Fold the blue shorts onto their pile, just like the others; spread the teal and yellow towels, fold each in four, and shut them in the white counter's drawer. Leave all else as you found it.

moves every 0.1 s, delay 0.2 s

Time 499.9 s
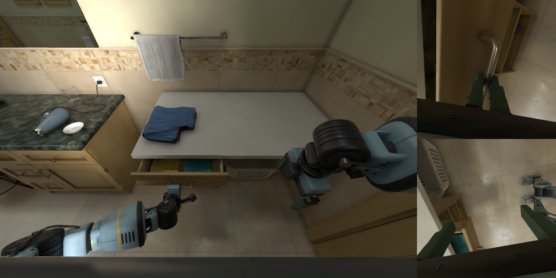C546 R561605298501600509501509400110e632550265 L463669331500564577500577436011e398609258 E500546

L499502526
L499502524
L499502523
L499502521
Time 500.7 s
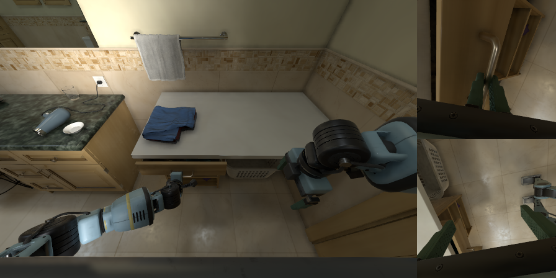C546 R561605298500600509501509400110e632550265 L463669346500564577500577436011e403608264 E500546

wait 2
L499501506
hold
L499501507
L499501509
L499502511
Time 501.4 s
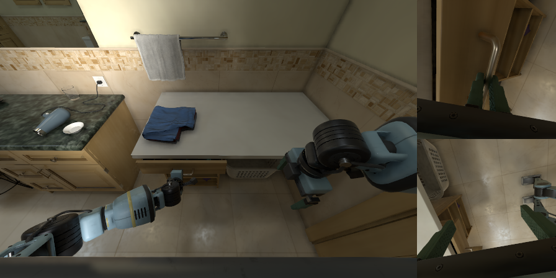C546 R561605298500600509501509400110e632550265 L463669347500564577500577436011e404608265 E500546

L499501512
L499501512
L499501512
L499501512
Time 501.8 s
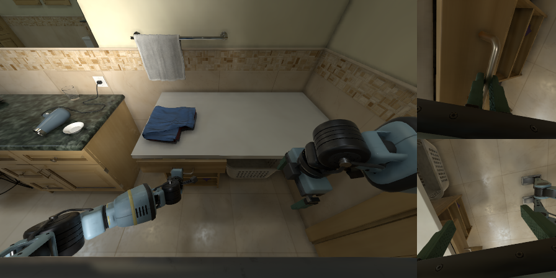C546 R561605298500600509501509400110e632550265 L463669349500564577500577436011e405607266 E500546

L499501511
L499501511
L499501512
L499501512
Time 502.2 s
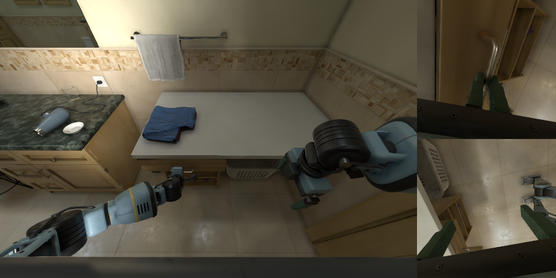C546 R561605298500600509501509400110e632550265 L463669352500564577500577436011e406607267 E500546

L499501511
L499501511
L499501511
L499501510
